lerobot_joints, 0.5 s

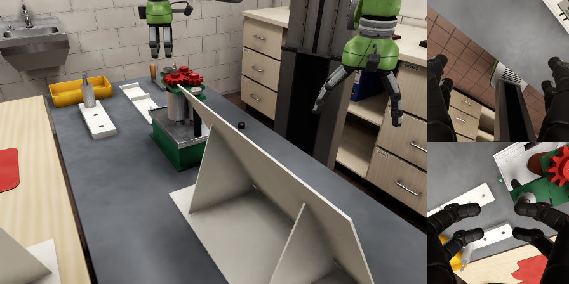R joints 0 -16 87 43 116 152 71, 498 -201 1079, -1 -1 -100, 70 71 -1, 38, tips 18 -27 131, 18 27 130, -18 27 130, -18 -27 131. L joints 20 -18 76 59 109 160 -162, 456 336 1060, 0 0 -100, 32 -95 0, 126, tips 18 74 147, 18 -74 147, -18 -74 147, -18 74 147. Torso joints 837. Base. Camera 1089 503 1345, -64 -56 -52, -65 76 -1
{"right_j1.pos": 0.3, "right_j2.pos": -16.1, "right_j3.pos": 86.7, "right_j4.pos": 43.4, "right_j5.pos": 116.1, "right_j6.pos": 152.0, "right_j7.pos": 70.7, "right_grip.pos": 30, "right_thumb_x.pos": 18.4, "right_thumb_y.pos": -27.1, "right_thumb_z.pos": 130.5, "right_index_x.pos": 18.4, "right_index_y.pos": 27.0, "right_index_z.pos": 130.5, "right_middle_x.pos": -18.4, "right_middle_y.pos": 26.6, "right_middle_z.pos": 130.2, "right_ring_x.pos": -18.4, "right_ring_y.pos": -26.9, "right_ring_z.pos": 130.6, "left_j1.pos": 20.2, "left_j2.pos": -17.7, "left_j3.pos": 76.0, "left_j4.pos": 58.9, "left_j5.pos": 109.2, "left_j6.pos": 160.3, "left_j7.pos": -162.5, "left_grip.pos": 100, "left_thumb_x.pos": 18.4, "left_thumb_y.pos": 74.0, "left_thumb_z.pos": 146.6, "left_index_x.pos": 18.4, "left_index_y.pos": -74.1, "left_index_z.pos": 146.5, "left_middle_x.pos": -18.4, "left_middle_y.pos": -74.1, "left_middle_z.pos": 146.5, "left_ring_x.pos": -18.4, "left_ring_y.pos": 74.1, "left_ring_z.pos": 146.5, "t1.pos": 836.8, "forward.pos": 0.0, "left.pos": 0.0, "turn_left.pos": 0.0}

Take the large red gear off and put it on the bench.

{"right_j1.pos": -10.5, "right_j2.pos": 8.5, "right_j3.pos": 76.1, "right_j4.pos": 27.9, "right_j5.pos": 120.1, "right_j6.pos": 147.6, "right_j7.pos": 65.6, "right_grip.pos": 30, "right_thumb_x.pos": 18.4, "right_thumb_y.pos": -27.0, "right_thumb_z.pos": 130.5, "right_index_x.pos": 18.4, "right_index_y.pos": 27.1, "right_index_z.pos": 130.4, "right_middle_x.pos": -18.4, "right_middle_y.pos": 26.7, "right_middle_z.pos": 130.1, "right_ring_x.pos": -18.4, "right_ring_y.pos": -27.0, "right_ring_z.pos": 130.5, "left_j1.pos": 20.3, "left_j2.pos": -17.5, "left_j3.pos": 75.2, "left_j4.pos": 59.6, "left_j5.pos": 108.5, "left_j6.pos": 161.0, "left_j7.pos": -163.2, "left_grip.pos": 100, "left_thumb_x.pos": 18.4, "left_thumb_y.pos": 74.0, "left_thumb_z.pos": 146.6, "left_index_x.pos": 18.4, "left_index_y.pos": -74.1, "left_index_z.pos": 146.5, "left_middle_x.pos": -18.4, "left_middle_y.pos": -74.1, "left_middle_z.pos": 146.5, "left_ring_x.pos": -18.4, "left_ring_y.pos": 74.1, "left_ring_z.pos": 146.5, "t1.pos": 837.6, "forward.pos": -0.2, "left.pos": 0.2, "turn_left.pos": 0.0}
